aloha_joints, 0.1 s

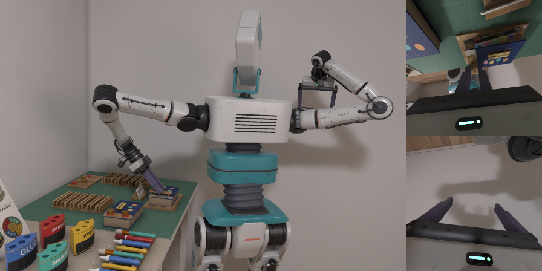R joints 73 135 5 134 -44 109 -120, 152 -391 474, 46 -32 -82, 58 81 1, 128. L joints 37 107 -80 122 128 -58 -122, 169 322 82, -21 -62 -76, 93 -36 4, 21. Torso joints 399. Base. Camera -1095 462 561, 95 -24 -17, -23 -97 6
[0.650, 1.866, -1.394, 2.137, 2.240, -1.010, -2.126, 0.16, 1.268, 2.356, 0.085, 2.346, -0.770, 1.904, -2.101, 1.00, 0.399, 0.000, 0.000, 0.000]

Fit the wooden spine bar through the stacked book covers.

[0.647, 1.866, -1.395, 2.148, 2.229, -0.999, -2.116, 0.00, 1.267, 2.356, 0.086, 2.345, -0.770, 1.904, -2.101, 1.00, 0.399, 0.000, 0.000, 0.000]
